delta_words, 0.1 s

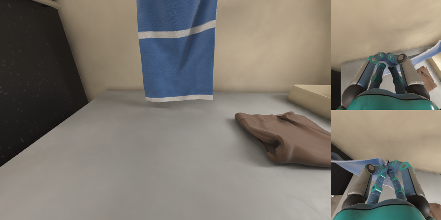R 139 -241 494, -27 51 82, 67 71 -22, 5, tips 0 -4 120, 13 0 122, 0 14 124, -4 0 127. L -77 -238 509, 38 51 77, 68 -72 14, 1, tips 0 10 124, 8 0 126, 0 -5 127, -7 0 124. Base. Head 0 29. Camera 1068, 0 48 88, 100 0 0

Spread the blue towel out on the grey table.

R down 7 away 22 tipaway 1 close 5t500519486i470500477m500463470r542500463 L right 1 down 5 away 22 tipaway 2 close 1t500472479i462500464m500543463r537500467 B500500500
